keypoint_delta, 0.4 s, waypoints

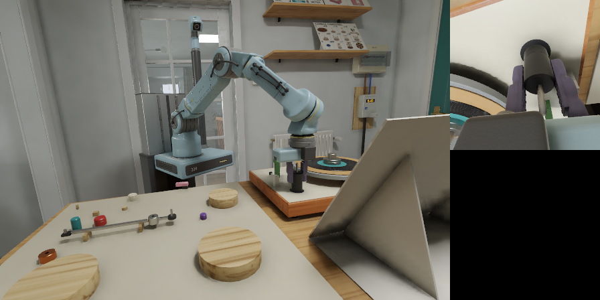R 208 199 563, 0 100 0, -99 0 -17, 29. Base. Camera 287, -1 19 98, 100 5 0

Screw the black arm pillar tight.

R496500486481500463518500536 B500500500
